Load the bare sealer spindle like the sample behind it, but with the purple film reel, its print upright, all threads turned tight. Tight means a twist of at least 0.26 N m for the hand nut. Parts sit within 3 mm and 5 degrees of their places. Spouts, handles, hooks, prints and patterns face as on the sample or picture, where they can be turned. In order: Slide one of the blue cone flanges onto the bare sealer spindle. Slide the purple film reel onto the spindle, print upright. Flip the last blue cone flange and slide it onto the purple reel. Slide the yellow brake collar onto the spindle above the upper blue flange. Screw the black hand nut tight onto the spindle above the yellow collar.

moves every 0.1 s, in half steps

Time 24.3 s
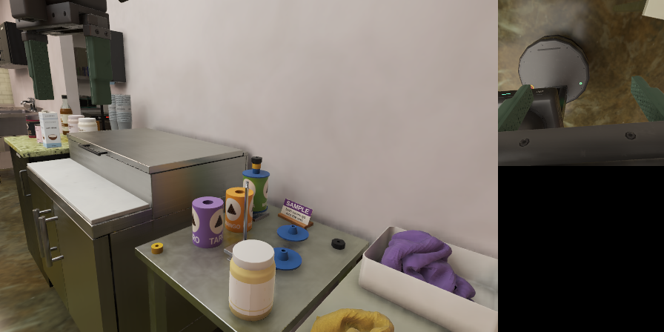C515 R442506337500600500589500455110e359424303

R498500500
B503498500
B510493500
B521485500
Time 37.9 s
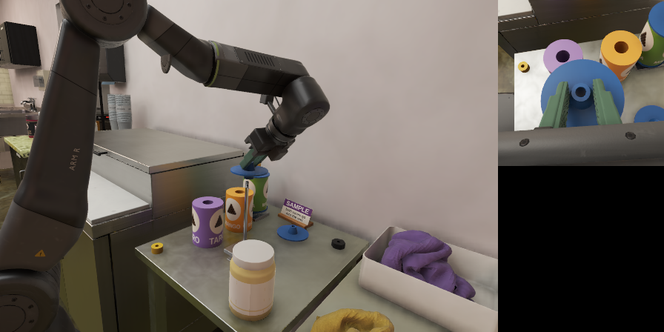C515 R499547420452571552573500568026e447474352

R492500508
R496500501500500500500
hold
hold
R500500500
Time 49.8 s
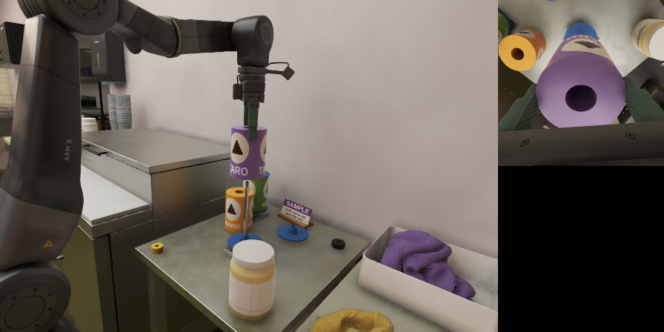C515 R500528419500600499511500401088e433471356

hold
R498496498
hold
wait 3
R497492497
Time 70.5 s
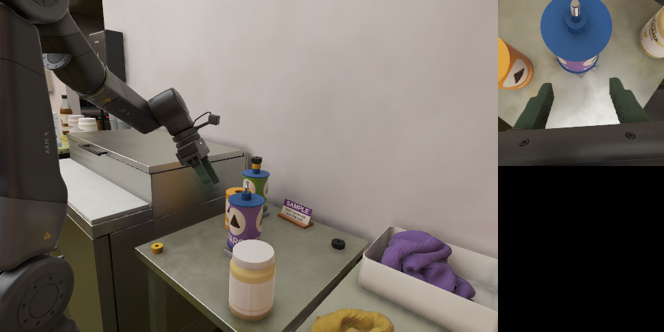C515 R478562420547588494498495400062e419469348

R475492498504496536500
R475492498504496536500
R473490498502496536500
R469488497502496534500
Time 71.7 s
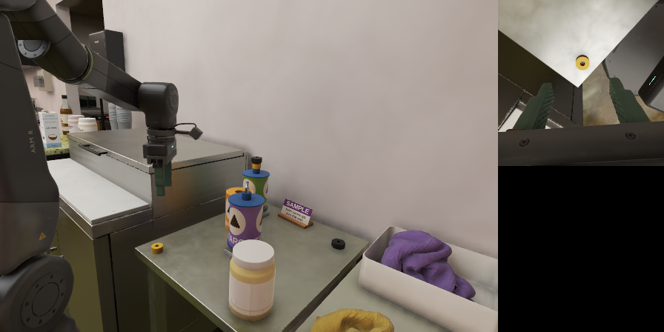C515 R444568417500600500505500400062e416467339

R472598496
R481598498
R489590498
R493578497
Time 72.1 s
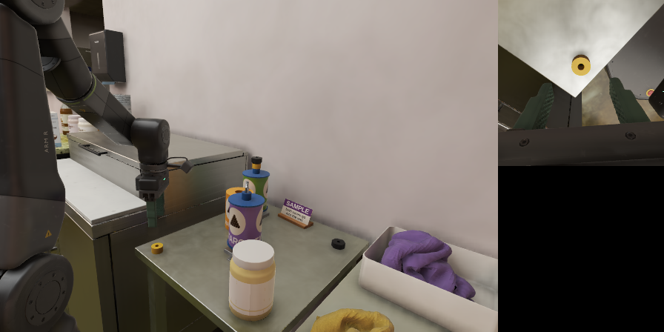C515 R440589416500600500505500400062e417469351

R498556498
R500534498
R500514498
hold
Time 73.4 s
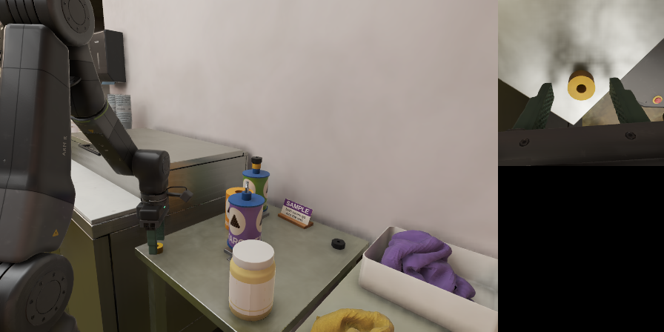C515 R439608416500600500505500400062e418473367

R502512498
R500504498
hold
R500500500
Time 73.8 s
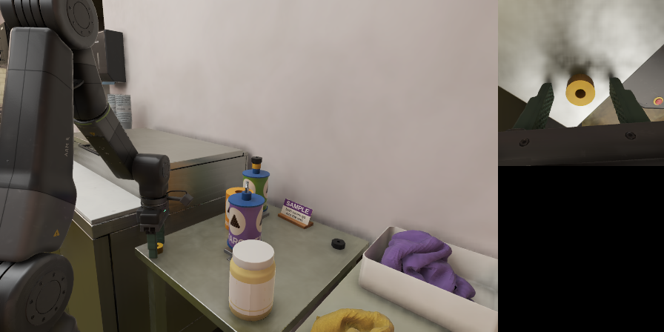C515 R439609416500600500505500400062e419474369

R500500500500498500492
hold
R500498500500500500500
hold
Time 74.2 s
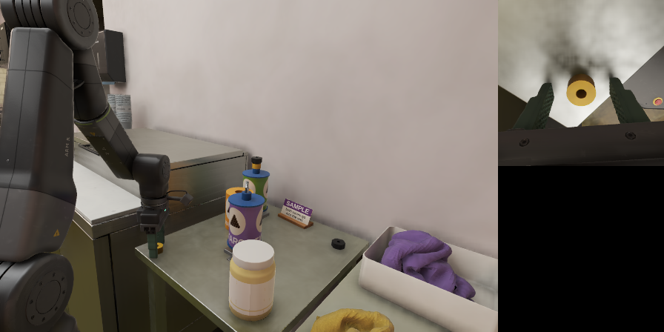C515 R439609416500600500505500400057e419474369

hold
R500500498500500500492
hold
R500500498500500500492
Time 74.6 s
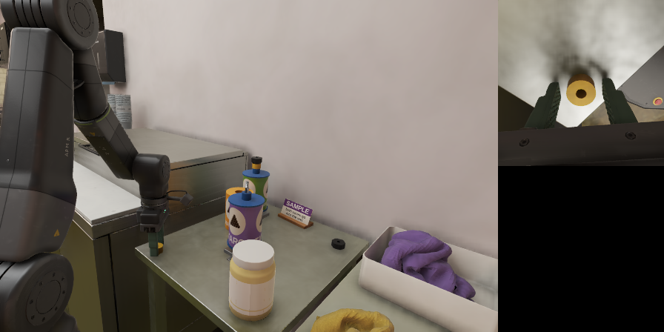C515 R439610416500600500505500400039e419474369

hold
R500498500500500500492
hold
R502498498500500500492
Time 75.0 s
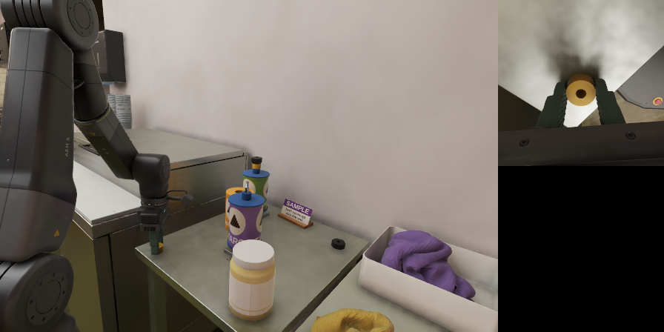C515 R439609416500600500505500400031e418474369

R502500498
R500500498500500500492
hold
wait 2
R504488499502496500500
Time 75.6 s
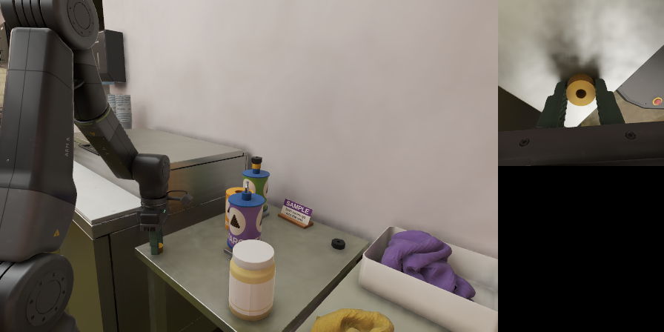C515 R439610416500600499505499400030e419474369

R510476500502492500500
R518456500500484500500
R529440502498478500500
R543428500500472500500
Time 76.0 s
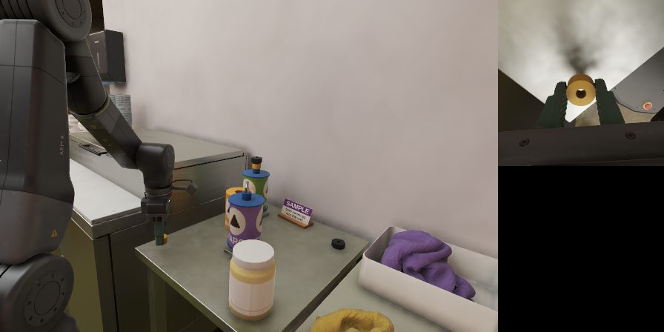C515 R443601416500600500517500401030e419472361

R553422500500468500500
R562418500500466500500
R566420503500466498500
R568424503500466498500
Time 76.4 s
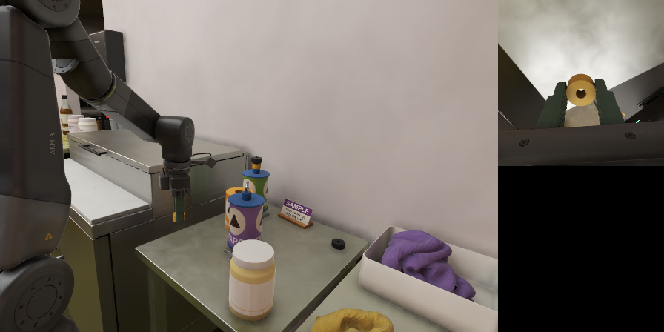C515 R457583417500600500541500409030e421469351

R568426503498466498500
R572430502498466500500
R575432503500466500500
R575434503500466498500
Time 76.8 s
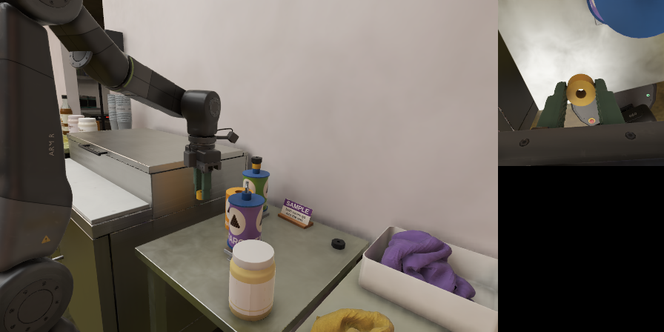C515 R473567418500600500563500423030e424469350

R577436503500466498500
R580442502500466500500
R580452502500468500500
R570470502500470498500
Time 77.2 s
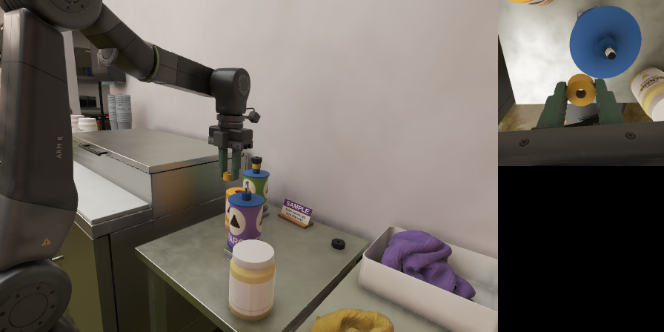C515 R490554418500600500581500441030e429470353

R558486503500474498500
R539498501500482498500
R522506499500488500500
R508504498
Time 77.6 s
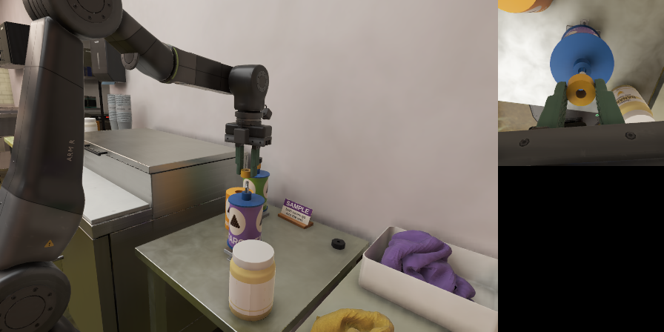C515 R500553419500600500589500454030e434472357

hold
R498500500
hold
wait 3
R496498499
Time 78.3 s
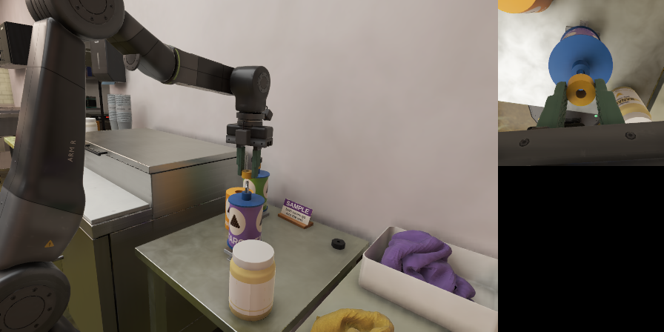C515 R500554419500600500589500454030e434472358

hold
hold
hold
R500502498
R500504498
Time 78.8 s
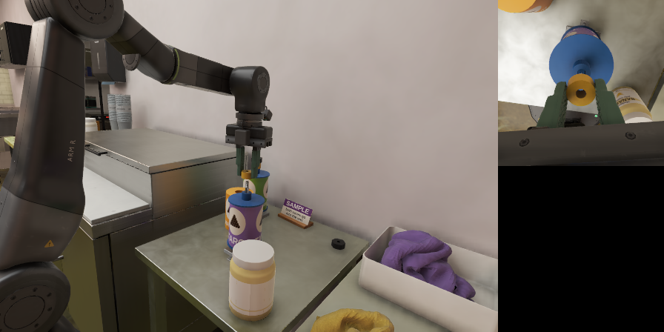C515 R500554419500600500589500454030e434472358

R500508500
R500512500
R500514498
R500512498
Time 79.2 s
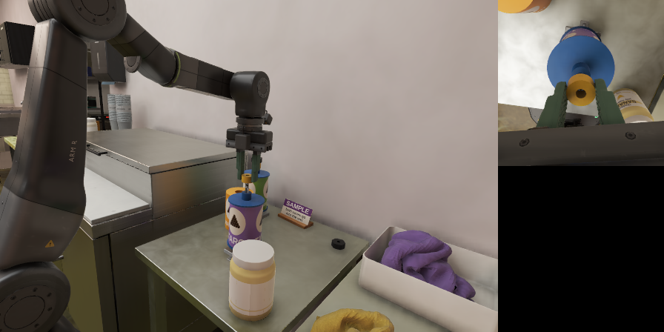C515 R500557419500600500589500454030e435473358

R498508498
R498504498
hold
hold
R500502498
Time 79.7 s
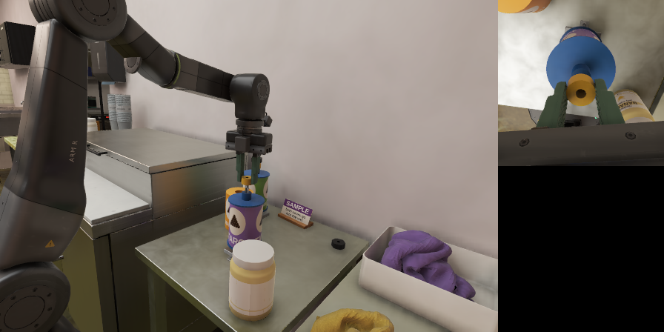C515 R500558419500600500589500454030e435473359

R500506498
R498512498
R498518498
R498520500
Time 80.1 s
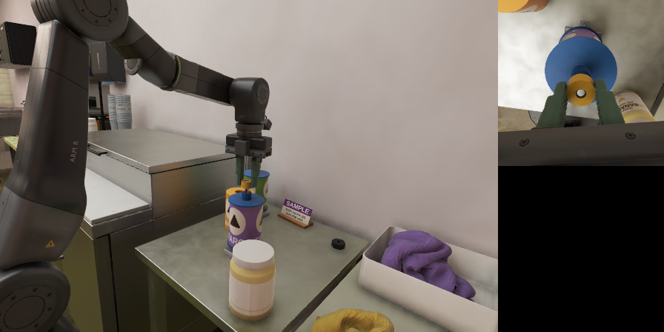C515 R500561419500600500589500454030e436473359

R500520500
R500514498
R500508498502500500532
hold
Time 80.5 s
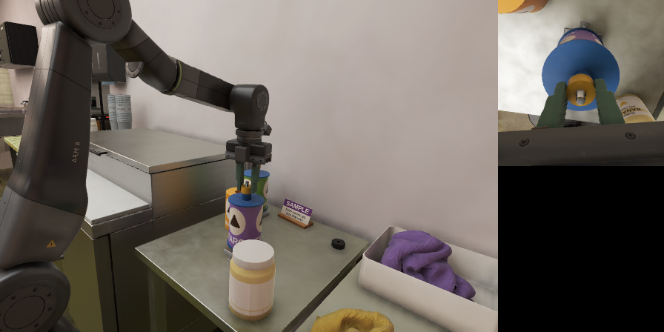C515 R500564419500600500589500454030e436473360

R498502498500500500500
hold
hold
hold
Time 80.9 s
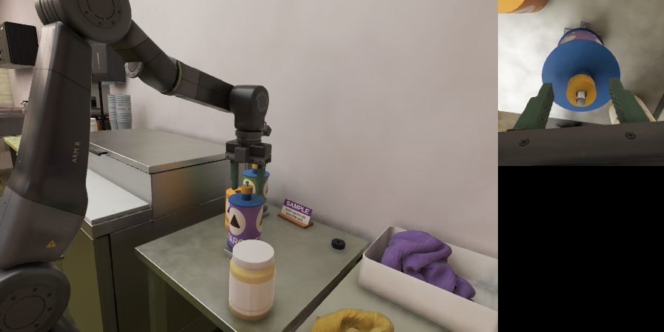C515 R500565419500600500589500454062e436473360

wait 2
R500486500
R502474500
R515466501
R534466505
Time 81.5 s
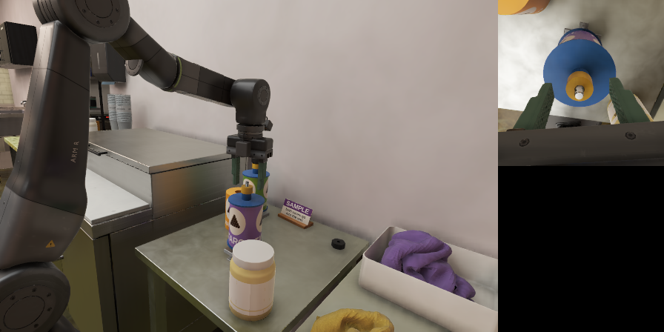C515 R501560419500600500589500455062e436473360

R557482507
R574502510500498500500
R585522513500492500500
R591538514500488500500
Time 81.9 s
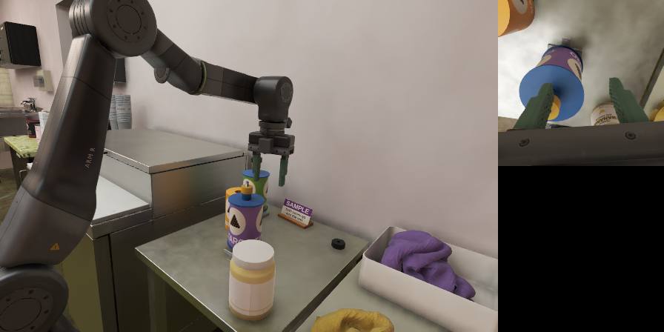C515 R517560422500600500590500457062e446478366

R593548514500484500500
R591550514500480498500
R589550514502476498500
R587552513502476498500
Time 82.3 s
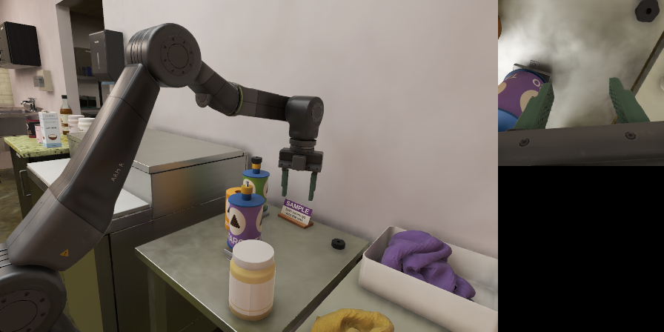C515 R537571425500600500596500471062e462489376

R587556511500476498500
R585558513500474500500
R583560514502474500500
R577562513502476498500
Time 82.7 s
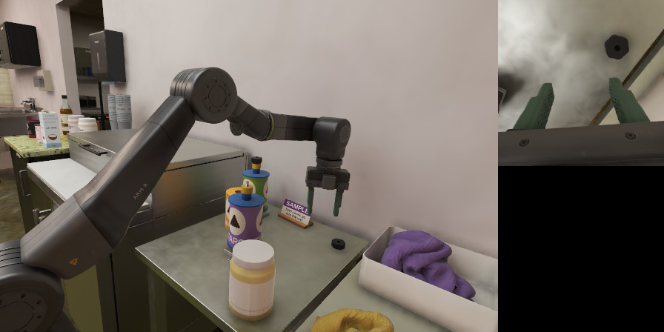C515 R557584428499600500599501490062e478505384

R566560510500478498500
R553554508500482498500
R534540505502486498500
R519526502502492500500
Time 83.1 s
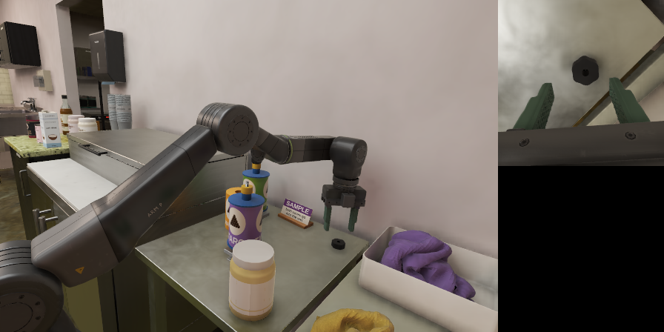C515 R569597430500600500600500504062e488519388

R506510501500496500500
hold
hold
hold
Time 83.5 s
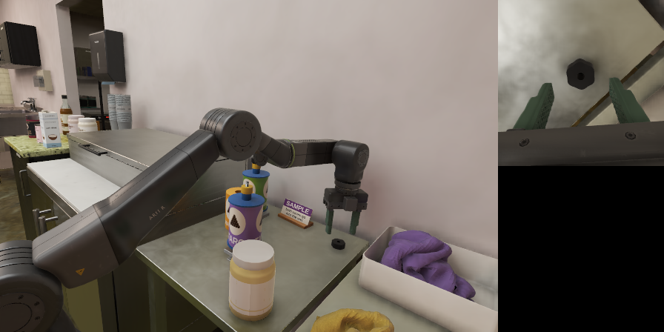C515 R570598430500600500600500506062e489522389

hold
hold
R498496500
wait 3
R498504500
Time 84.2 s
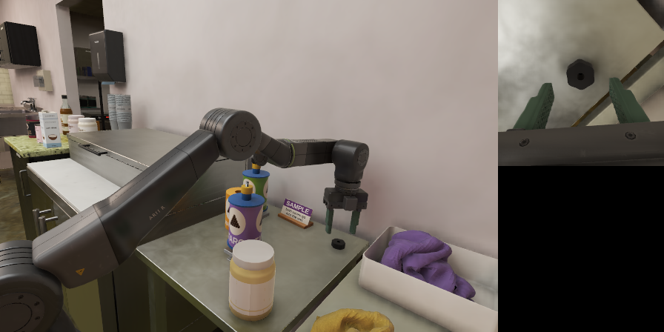C515 R570598431500600500600500506062e489522389

R498512500
R498524498
R498534498
R498538498
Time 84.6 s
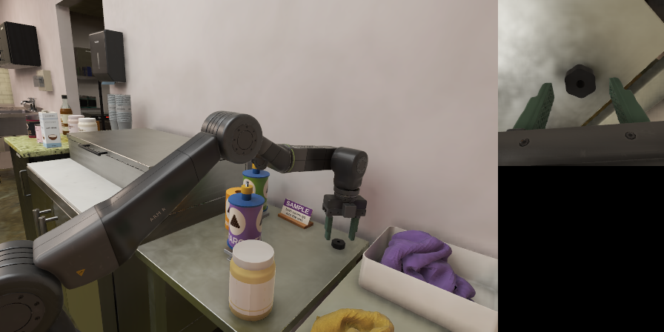C515 R570604431500600500600500506062e490523389

R496534501
R496522501502500498500
R498510498
R498502498
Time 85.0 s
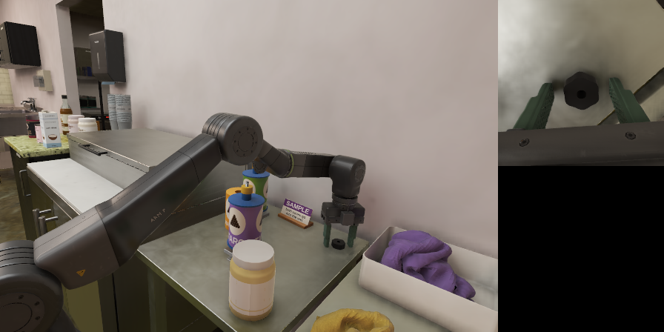C515 R570609431501600500600499506062e490524390

hold
R498498500500500500463
hold
hold
hold
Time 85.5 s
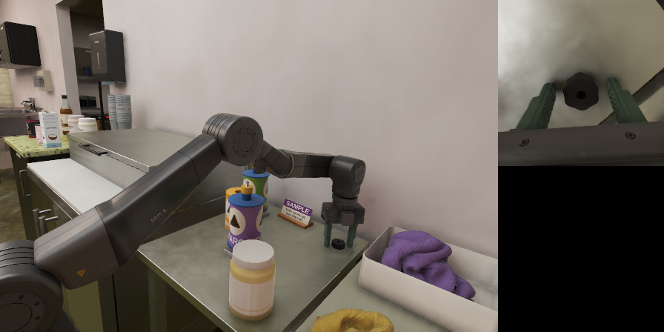C515 R570609431500600500600500506048e490524390

hold
hold
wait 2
R496490499500496500500
R491478498500490500500
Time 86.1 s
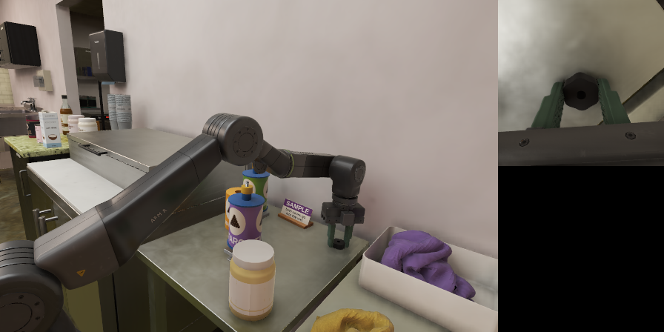C515 R570609431500600500600500507037e490524390

R483462496500482500500
R472450496500476500500
R462442494500470500500
R455436492500464500500
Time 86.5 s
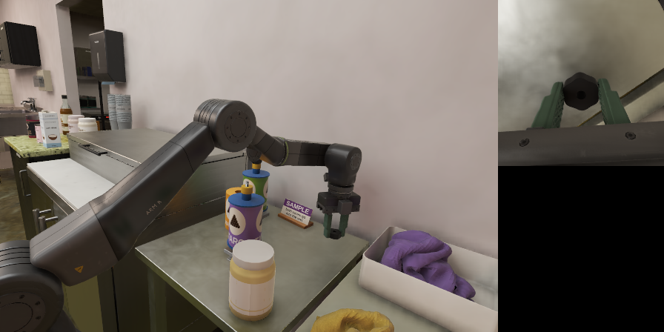C515 R565599430500600500597500525037e485515387

R448436489500464500500
R444438490500464500500
R442440491500464500500
R442442491500464500500
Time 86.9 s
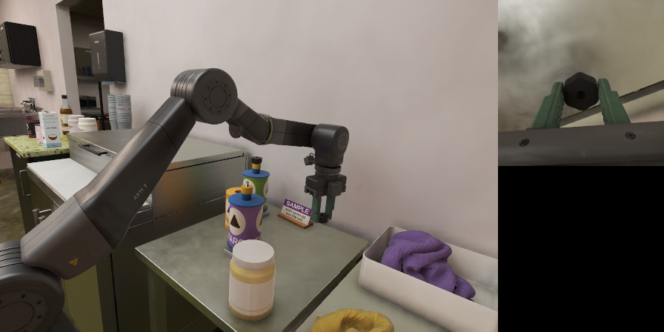C515 R553586428501600501586499551037e475502383

R440442489500462500500
R438442490498462500500
R436444490498464500500
R436446490500464502500
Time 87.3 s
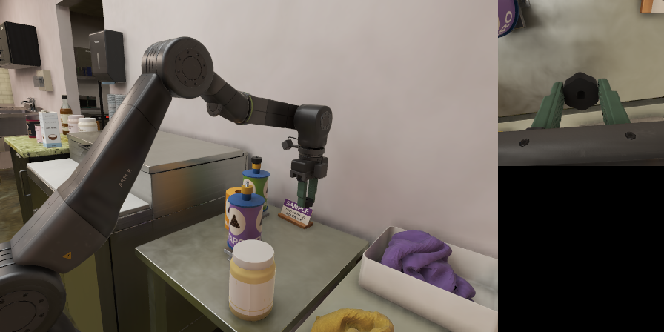C515 R540573426501600500568499573037e464491377

R436448490500464502500
R436450490500464500500
R434450490500464500500
R434450488500464500500
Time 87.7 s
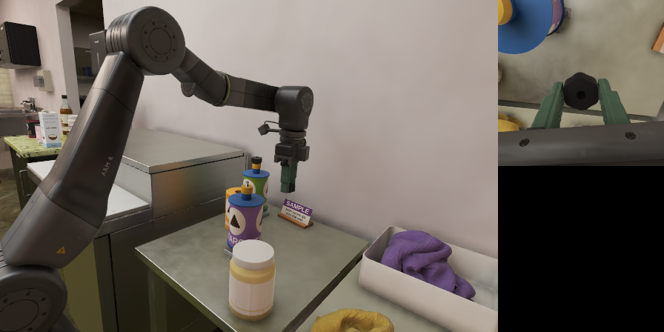C515 R526563424500600501545499589037e453482371

R433454486500464500500
R431458487500462500500
R430464489500464502500
R430472489500464502500
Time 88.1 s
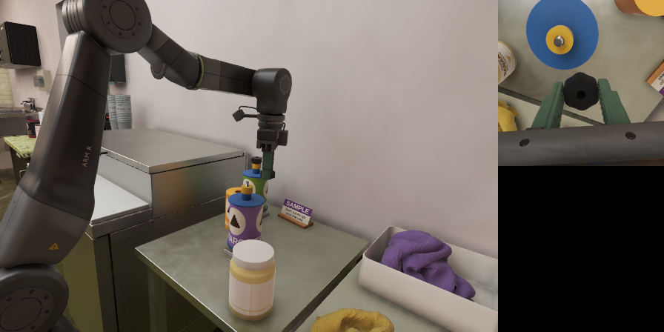C515 R511554421500600501519499598037e441475363

R440486489500468500500
R451498491500472500500
R468506495500480500500
R481508496500488500500
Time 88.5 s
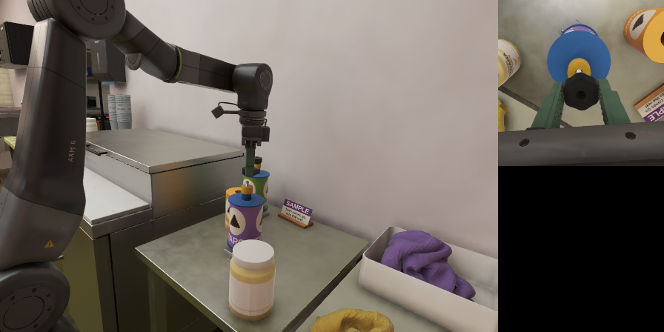C515 R501553419500600501497499600037e435472358

hold
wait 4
R500500498
hold
hold
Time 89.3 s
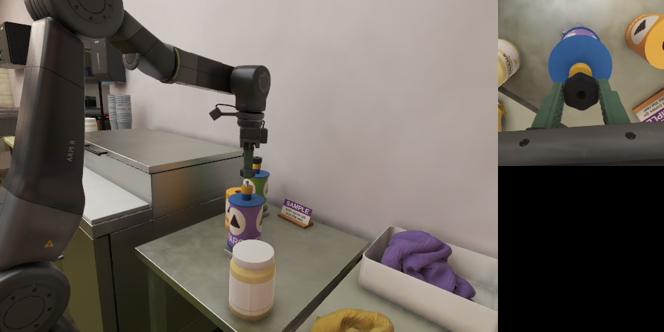C515 R500554419499600501495499600037e434472357

hold
R500500498
R500502498
R500506498
R498510498
R498512498
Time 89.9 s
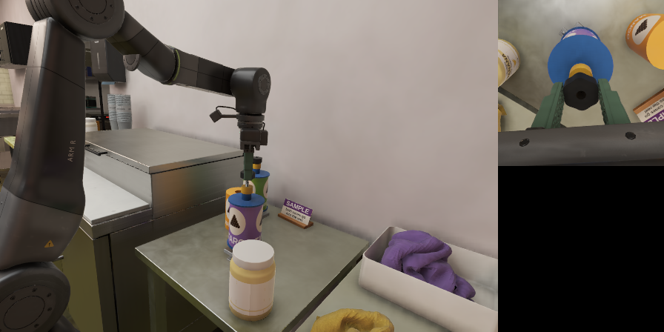C515 R500555419499600501495499600037e435472358

R498512500
R500512500500498498500
R500510498
R498506498500500500500
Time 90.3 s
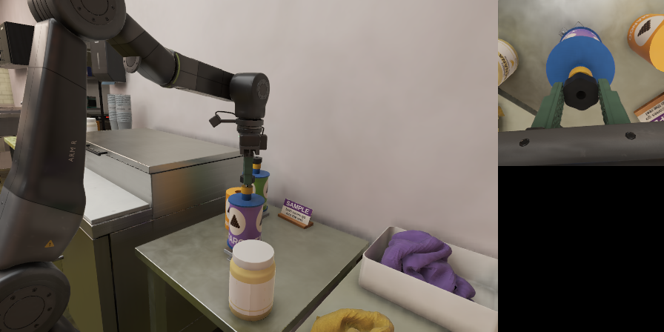C515 R500558419500600500494500600037e435473358

R498504498
hold
hold
R500500500500506500500
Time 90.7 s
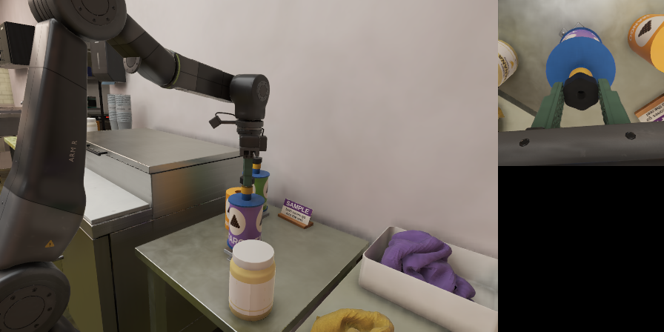C515 R500558419500600500495500600037e435473358

R500502500500514500500
R500502500500524500500
R500502500500538500500
R500502500500566500500
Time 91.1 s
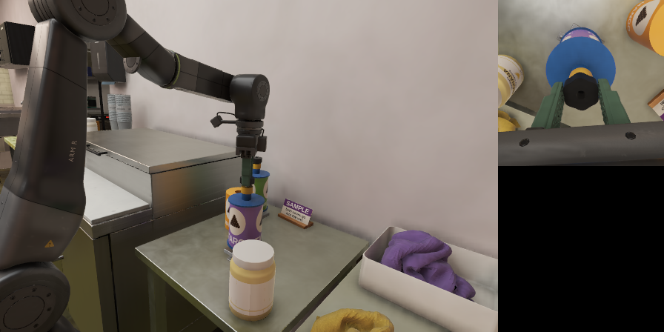C515 R500558419500600500520500598037e435473359

R500502500500592500500
R500502498500604500500
R500502498500608500500
R500502498500608500500
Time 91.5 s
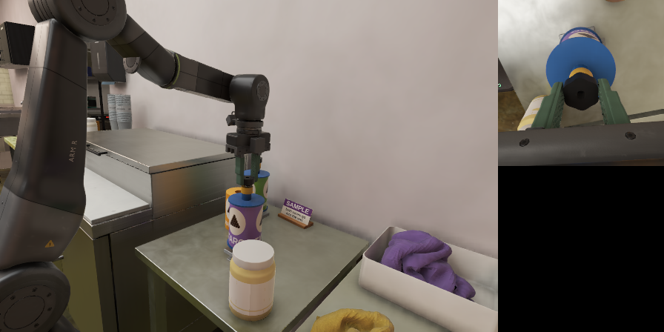C515 R500559419500600500583500556037e435473358

R500502498500608500500
R500502498500608500500
R500502498500608500500
R498502498500608500500
